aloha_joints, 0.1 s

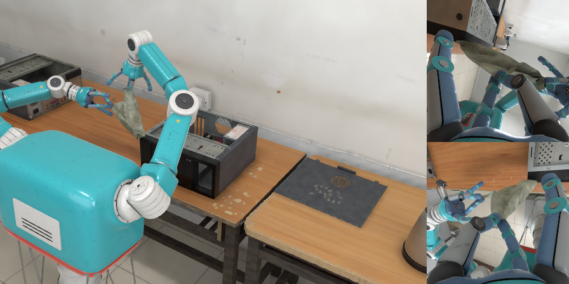R joints 120 17 -52 58 101 -93 -146, 451 125 390, 14 40 -90, -73 -57 -37, 0, tips 0 -4 124, 75 0 122, 0 8 125, -75 0 122. L joints 34 88 -17 117 -31 38 2, 448 235 281, 34 -91 -24, 83 17 52, 0, tips 0 5 125, 77 0 122, 0 -4 127, -75 0 122. Torso joints 324. Camera -761 -968 1137, 73 44 -52, 53 -85 3
[0.585, 1.529, -0.303, 2.049, -0.549, 0.671, 0.029, 0.00, 0.000, 0.005, 0.125, 0.077, 0.000, 0.122, 0.000, -0.004, 0.127, -0.075, 0.000, 0.122, 2.103, 0.290, -0.911, 1.014, 1.754, -1.615, -2.548, 0.00, 0.000, -0.004, 0.124, 0.075, 0.000, 0.122, 0.000, 0.008, 0.125, -0.075, 0.000, 0.122, 0.324]

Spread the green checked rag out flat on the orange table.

[0.519, 1.593, -0.195, 1.986, -0.623, 0.766, -0.187, 0.00, 0.000, -0.008, 0.118, 0.076, 0.000, 0.122, 0.000, 0.017, 0.116, -0.075, 0.000, 0.122, 2.082, 0.257, -0.928, 1.030, 1.680, -1.525, -2.624, 0.00, 0.000, 0.007, 0.119, 0.076, 0.000, 0.122, 0.000, -0.009, 0.115, -0.075, 0.000, 0.122, 0.324]
